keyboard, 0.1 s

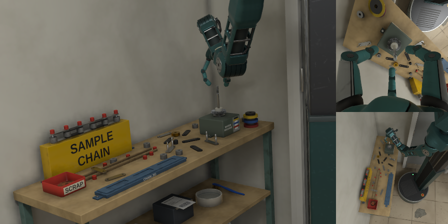R 177 363 1983, 0 100 1, -56 1 -83, 71, tips 0 -44 152, 38 22 153, -38 22 152. Base. Camera 571, -2 23 97, 100 8 0

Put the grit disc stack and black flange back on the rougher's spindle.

> d14 f13 w6 e2
